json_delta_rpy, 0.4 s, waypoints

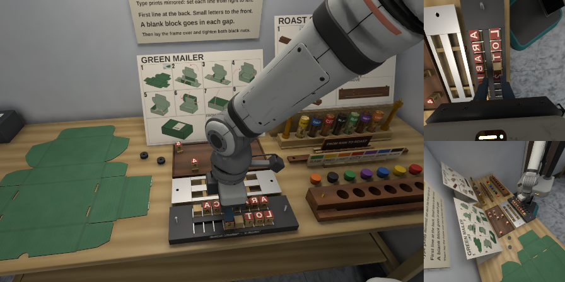R 440 44 71, 1 0 -100, -84 55 -1, 27. Base. Camera 225 261 521, 60 -49 -63, -64 -77 -1

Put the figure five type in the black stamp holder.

{"arm": {"position": {"x": 146.8, "y": -29.5, "z": 3.4}, "rotation": {"roll": 0.1, "pitch": 0.4, "yaw": 8.2}}, "base": {"forward": -0.2, "left": 0.0, "turn_left": 0.0}}
